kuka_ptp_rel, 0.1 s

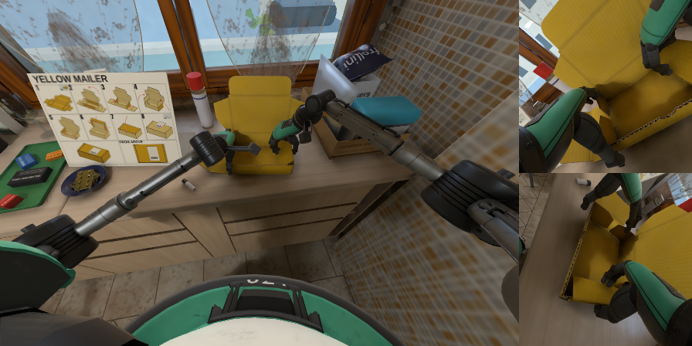R joints 61 29 -64 81 69 -68 -33, 542 -61 47, 9 -20 -98, 28 94 -17, 44, tips 14 17 124, 24 76 126, 6 76 126, -10 40 66, -21 39 60. L joints 30 38 -46 117 7 -77 56, 500 126 56, 20 1 -98, -98 -4 -20, 96, tips 15 19 119, 21 -113 120, 4 -119 119, -12 -114 118, -29 -111 98. Torso joints 344. Base. Head 3 50. Camera 91 4 494, 61 4 -79, 6 -100 0

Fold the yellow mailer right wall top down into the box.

R: PTP_REL {A1 0.01, A2 -0.04, A3 0.00, A4 -0.09, A5 0.02, A6 0.00, A7 -0.05}
R: GRIP(40.2)
L: PTP_REL {A1 -0.08, A2 0.02, A3 -0.01, A4 0.04, A5 -0.05, A6 0.02, A7 0.04}
L: SET_middle({middle_x 0.4, middle_y 1.4, middle_z 0.7})
